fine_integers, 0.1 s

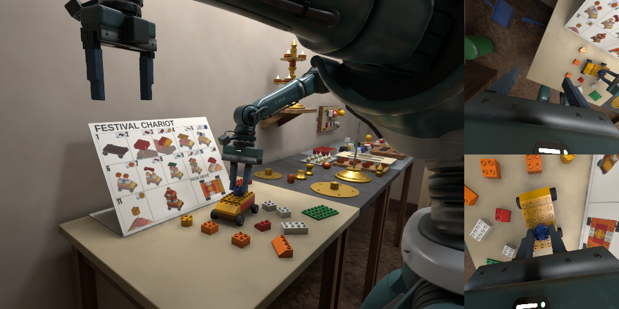R 454 -29 84, -4 17 -98, 98 19 0, 30. L 423 332 344, 1 0 -100, 19 -98 0, 88. Base. Camera -24 586 346, 62 -76 -21, -77 -64 3
45371,-2925,8373,-19101,-23099,-1665,2955,42296,33204,34441,-31262,-3036,-147,8841,0,0,0

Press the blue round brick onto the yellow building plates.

45369,-2958,8240,-19103,-23106,-1649,0,42312,33209,34422,-31279,-3048,-170,8841,18,1,0
